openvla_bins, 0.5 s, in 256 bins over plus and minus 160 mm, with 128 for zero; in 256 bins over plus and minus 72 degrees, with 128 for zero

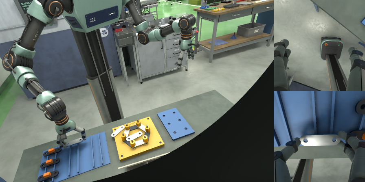R -320 257 821, 14 80 58, -94 29 -18, 81, tips 0 -50 146, 12 48 147, -12 48 147. L 301 -182 996, 13 80 58, -67 51 -55, 126, tips 0 75 145, 12 -74 147, -12 -74 147. Base. Camera 680, -14 -80 -58

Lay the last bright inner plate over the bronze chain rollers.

204 96 121 121 81 94 134 128 128 128 128 128 128 128 128 128 128 128 128 128 128 128 255 128 128 128 128 128 128 128 128 128 128 128 128
